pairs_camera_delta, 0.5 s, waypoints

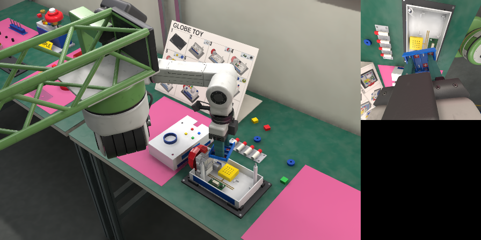R 130 87 1331, 7 76 64, -41 61 -68, 37. Base. Camera 1068, -8 -77 -64

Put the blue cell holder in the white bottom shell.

position x=+43 y=+87 z=-21 rotation rx=+1.3 ry=+13.8 rz=+11.5 grip=-4 | base forward=+0 left=+0 turn_left=+0.0
